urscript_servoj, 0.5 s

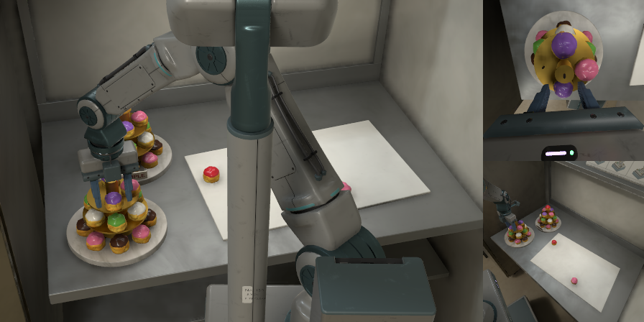R joints -44 35 12 98 -9 48 40, 380 422 130, 0 0 -100, 34 -94 0, 52. Torso joints 537. Camera -719 163 1068, 79 0 -61, 0 -100 1
servoj([-0.7710, 0.6028, 0.2058, 1.7143, -0.1595, 0.8391, 0.6981])
rq_move(134)
set_torso([0.537])

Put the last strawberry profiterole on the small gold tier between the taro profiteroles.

servoj([-0.6716, 0.4984, 0.2224, 1.7840, -0.1412, 0.8718, 0.5680])
